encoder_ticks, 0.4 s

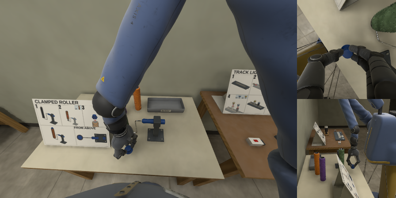R joints 135 -16 -116 137 -33 7 -103, 316 159 830, -1 0 -100, 93 -37 0, 17, tips 0 -20 175, 15 16 175, -15 24 178. Torso joints 567. Camera 135 13 1387, 71 11 -69, 16 -99 0
3584,1866,725,3603,1669,2125,874,17,0,-20,175,15,16,175,-15,24,178,567

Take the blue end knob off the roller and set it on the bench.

3475,1856,716,3589,1587,2062,893,2,0,4,164,15,3,170,-15,2,170,566
